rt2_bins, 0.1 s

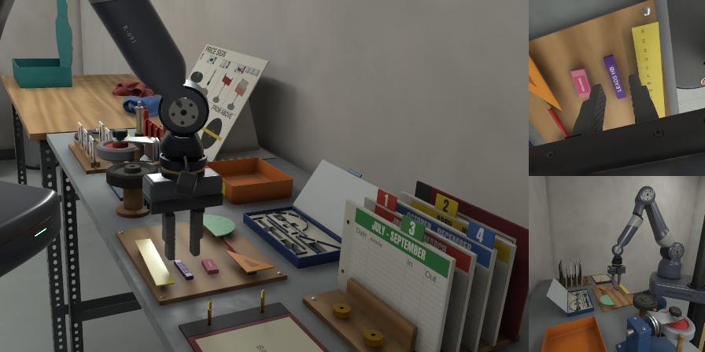R 386 151 40, 0 0 -100, -71 -70 0, 29. Base. Camera 720 -579 426, -26 91 -31, 95 29 5

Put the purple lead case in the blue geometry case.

0 128 128 121 128 128 128 203 128 128 128
